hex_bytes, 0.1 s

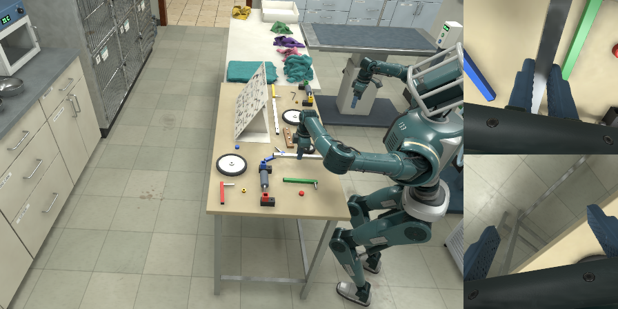R 696 887 1473, 0 100 -1, -55 -1 -84, 95. L 341 948 1094, -1 100 0, -3 0 -100, 15. Base. Camera 1882, 2 66 75, 100 -4 0

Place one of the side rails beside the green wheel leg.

800800800800800800221800800800800800800FFF800800800
